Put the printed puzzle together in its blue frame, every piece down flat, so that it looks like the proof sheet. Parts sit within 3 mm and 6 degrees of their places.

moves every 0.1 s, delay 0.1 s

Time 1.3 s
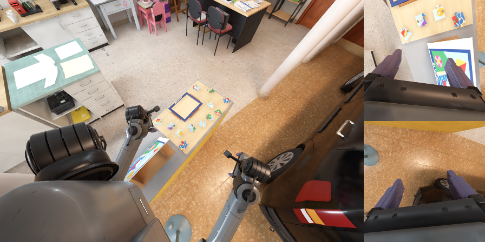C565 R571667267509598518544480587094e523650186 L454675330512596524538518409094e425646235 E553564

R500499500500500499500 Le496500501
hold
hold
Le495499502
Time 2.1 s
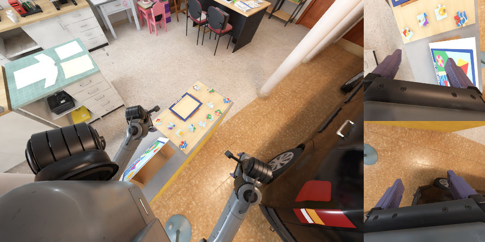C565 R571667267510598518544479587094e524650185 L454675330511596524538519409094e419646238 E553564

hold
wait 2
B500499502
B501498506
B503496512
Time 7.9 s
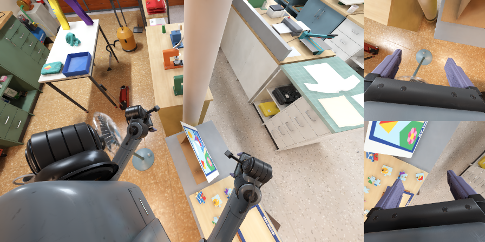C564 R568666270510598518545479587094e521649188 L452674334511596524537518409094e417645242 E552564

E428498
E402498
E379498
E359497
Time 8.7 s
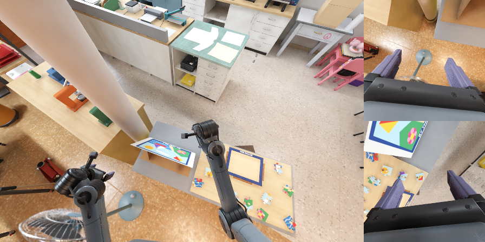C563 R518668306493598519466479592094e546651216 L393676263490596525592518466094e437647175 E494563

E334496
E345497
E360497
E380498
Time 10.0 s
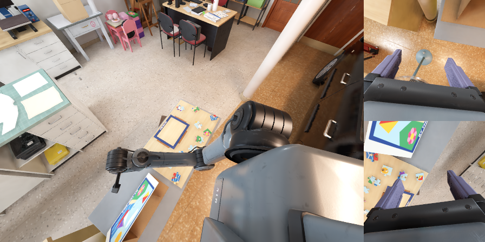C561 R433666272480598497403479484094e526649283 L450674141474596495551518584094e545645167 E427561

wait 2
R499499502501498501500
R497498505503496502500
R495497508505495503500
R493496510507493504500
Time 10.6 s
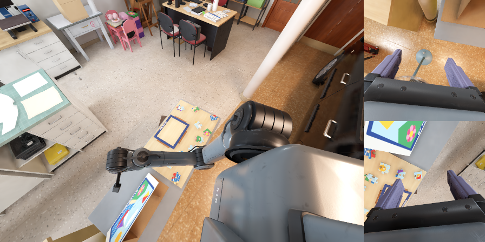C561 R431666274477597500405477478094e526649285 L450674141474596495551518584094e545645167 E427561

R493495513508491505500
R492494515510489506500
R490493516512488506500e498498528
R489492518513486506500e498496531
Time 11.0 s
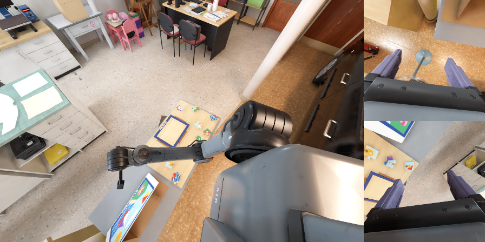C561 R427663280468594510412474460094e525648294 L450674141474596495551518584094e545645167 E427561

R489491520515484506500
R490490520517482506500
R490489521518480506500
R491489522519479505500
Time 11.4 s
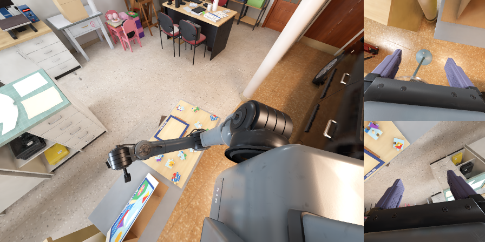C561 R423659289455586523429481432094e525645309 L450674141474596495551518584094e545645167 E427561

R492489523520478504500
R493490524522477502500
R496491524523476501500
R498493525524476500500
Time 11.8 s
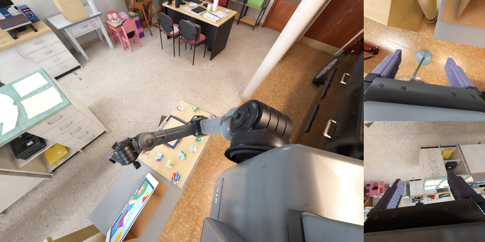C561 R420654299442575531458505409094e525638327 L450674141474596495551518584094e545645167 E427561

R501495526525476498500
R504496528525476496500e511470543
R509498530525476493500e516470539
R513501532526476491500e517466537
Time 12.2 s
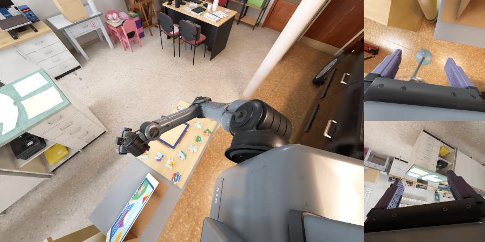C561 R422653312433565535494543410094e529624347 L450674141474596495551518584094e545645167 E427561

R516502535526477490500
R521504538525478488500
R526505541524479486500e523459529
R531506542522481485500e525457525
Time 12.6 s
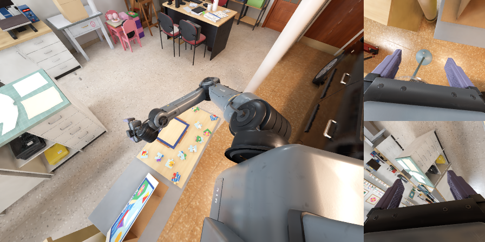C561 R431654328432563537532571437094e538606362 L450674141474596495551518584094e545646167 E427561

R535506545521482483500e527456521
R540506545520484482500e529456517
R545505546518485481500e532457513
R549504545516487481500e533458508
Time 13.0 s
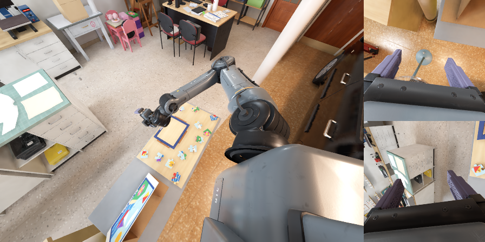C561 R448656348439568540563572473094e551587369 L450674141474596495551518584094e545645167 E427561

R553503544514489480500
R556502541512490480500
R558501538510491481500
R560499534508493481500e534467493
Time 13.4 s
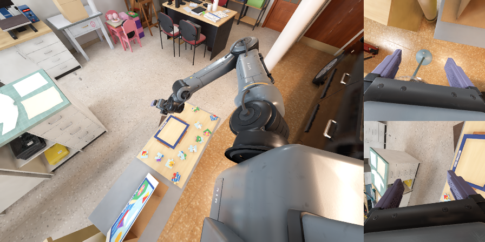C561 R472657367454576546585553497094e566569370 L450674141474596495551518584094e545645167 E427561

R560498529506494482500e535472490
R558497524504496483500
R558497520502497484500
R556497515501497486500e531480484
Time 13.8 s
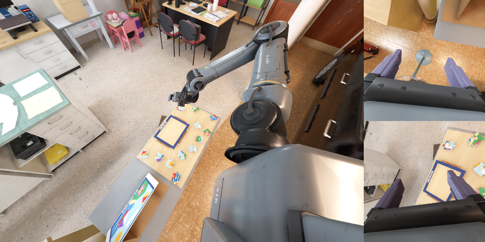C561 R498656378471583548595530507094e581557365 L450674141474596495551518584094e545645167 E427561

R553497510500498487500e529484483
R548498506499498488500e524485484
R544498504498499489500e523488484
R540498501498499491500e521489484
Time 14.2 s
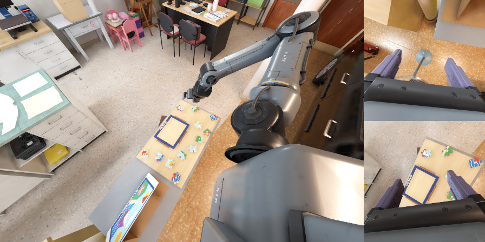C561 R520654381485587547599512510094e593550357 L450674141474596495551518584094e545645167 E427561

R535498499498500493500e518490485
R530498498497500494500e514492487
R524499498497500495500e512495489
R519499498498500496500e510497491
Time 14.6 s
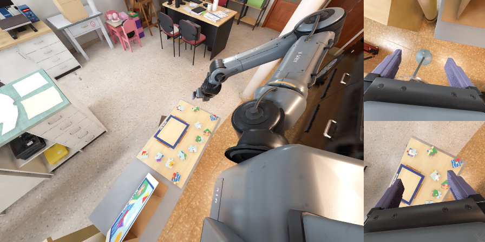C561 R534654381493590543599503510094e600547351 L450674141474596495551518584094e545645167 E427561

R514499497499500497500
R510500498499500498500
hold
hold
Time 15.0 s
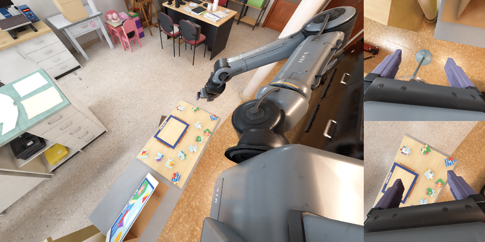C561 R538654380495591542599500510094e602545349 L450674141474596495551518584094e545645167 E427561

R500500500
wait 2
R500501500 L500501500
R500505500e500507500 L500506500e500506500
R500512500e501515500 L500513500e500513500
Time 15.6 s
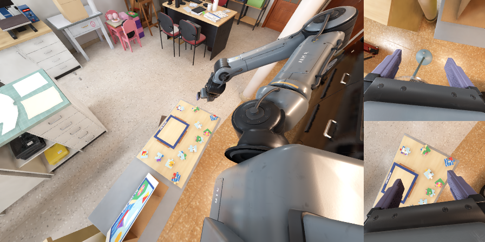C561 R538655380496591542599500510094e602546349 L450675141474596495551518584094e545646167 E427561

R500519500e500520500 L500518500e500518500
R500524500e498521502 L500523500e500520504
R500525500e498522502 L500525500e500521505
R500522500e499521501 L500522500e500521502
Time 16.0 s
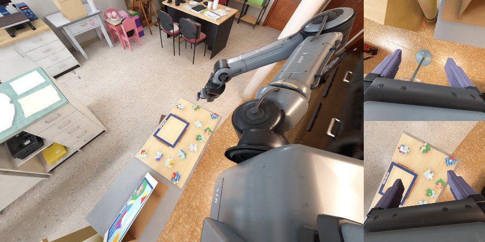C562 R539660377496591542600500508094e602551345 L447680140474596495553518583094e542650165 E427561

R500522500e499521501 L500521499e500521501
R500521500e500521500 L500521500e500521500
R500520500e500521500 L500520500e500521499
R500519500e500521500 L500519500e500521498
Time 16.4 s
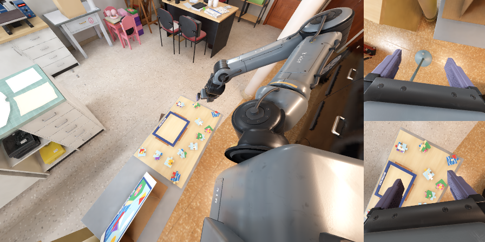C561 R534661380496591542600500510094e597552349 L445681141474596495552518584094e540651169 E427561

R500520500e500521500 L500520500e500521499
R500520500e500521500 L500521500e500521499
R500521500e500521500 L500522500e500521500
R500521500e500521500 L500521500e500521500
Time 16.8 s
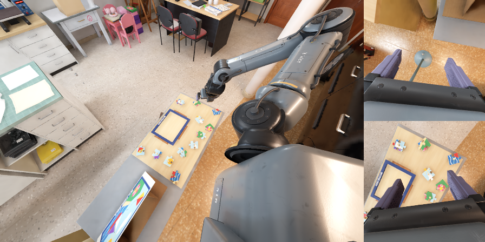C562 R539659376496591542600500509094e602550345 L449679138474596495552518583094e544649165 E427561

R500517500e501520499 L500517500e500520496
R500511500e502515497 L500510500e501517493
Re502508498 L500504500
hold
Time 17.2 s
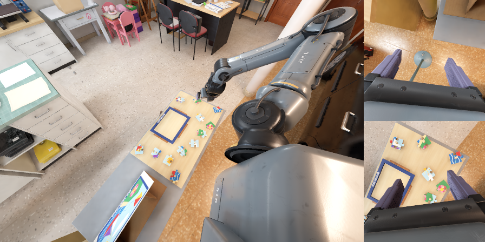C561 R541652378496591542600500509094e604544347 L451672140474596495552518583094e546644165 E427561

hold
hold
hold
R503507498500501500464
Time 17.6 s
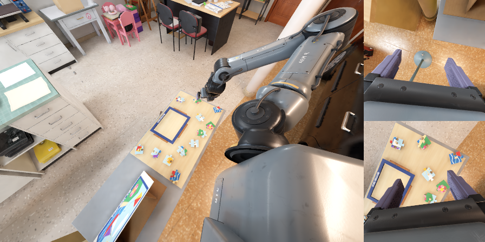C561 R541651378496591542600500509094e604544347 L451672140474596495552518583094e546643165 E427561

R506515496500502499500
R510528493500503499500
R513539490499504500500
R516545488499505500500
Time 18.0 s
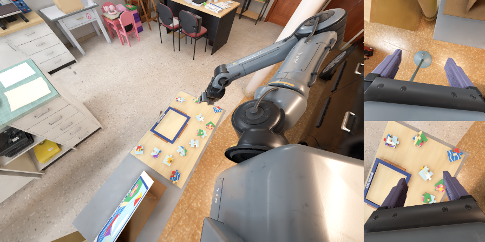C561 R545663375498591541600499505062e601546350 L451672140474596495552518583094e546643165 E427561

R517548487499506500500e484518516
R517548487499506500500e483521516
R517548488499506501500
R517548488499505501500
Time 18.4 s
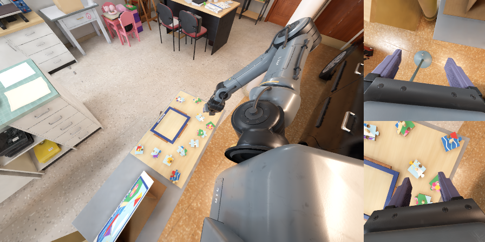C561 R552684370502592540600500495058e592555358 L451672140474596495552518583094e546643165 E427561

R517548488499505500500
R517546488500505500500
R515542488500505500500
R511531491499504500500
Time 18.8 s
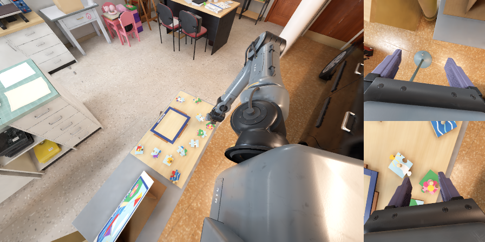C561 R560705365505592539599500488058e577569365 L451672140474596495552518583094e546643165 E427561

R506519495
R503509498
hold
hold
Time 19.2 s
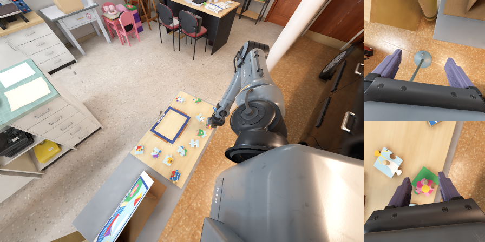C561 R561710363506592539599500486058e573573366 L451672140474596495552518583094e546643165 E427561

R500499500500501500500
hold
hold
R501508500500500500466
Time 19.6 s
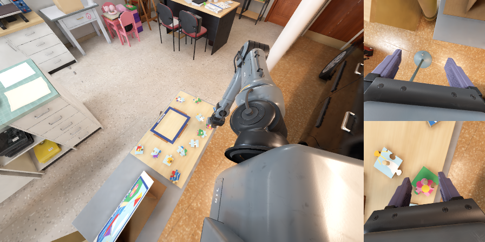C561 R561710363506592539599500485058e573573366 L451672140474596495552518583094e546643166 E427561

R501514501e493513499
R500514500
R501511500
R498506501
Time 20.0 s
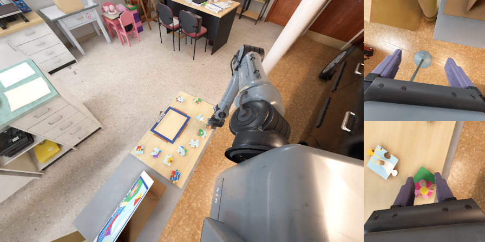C561 R562715363506592539599500485029e570578367 L451671140474596495552518583094e546643165 E427561

R499502500
hold
R500500500500500500476
hold
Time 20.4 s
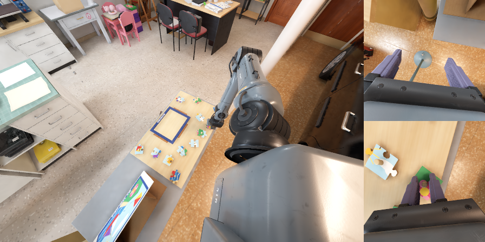C561 R561716363506592539599500485011e569579367 L451672140474596495552518583094e546643165 E427561

hold
hold
R500496500
R500490500
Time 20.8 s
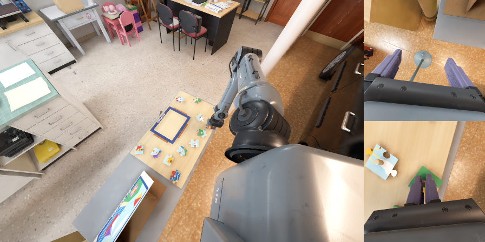C561 R561715363506592539599500485010e570578367 L451671140474596495552518583094e546643165 E427561

R497483502500499500500
R491476504500498500500
R480476507500497500500
R467483512500495500500
